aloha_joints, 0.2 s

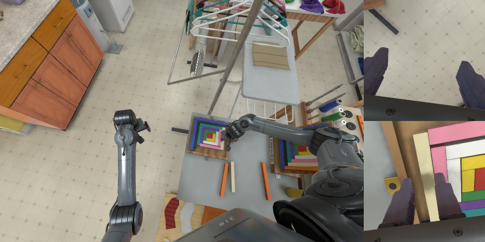R joints 11 57 -54 90 -49 -33 132, 297 -373 953, 0 0 -100, 56 83 0, 30. L joints 16 -5 -18 87 3 -104 16, 502 99 1129, 0 0 -100, 0 100 0, 94. Torso joints 757. Base. Camera 211 -23 1864, 33 -15 -93, -41 -91 0
[0.277, -0.080, -0.311, 1.519, 0.046, -1.806, 0.276, 1.00, 0.199, 0.987, -0.947, 1.571, -0.862, -0.572, 2.295, 0.32, 0.757, 0.000, 0.000, 0.000]

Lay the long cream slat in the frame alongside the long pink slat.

[0.276, -0.080, -0.311, 1.520, 0.046, -1.807, 0.276, 1.00, 0.093, 1.053, -0.965, 1.709, -0.772, -0.619, 2.311, 0.32, 0.757, 0.000, 0.000, 0.000]
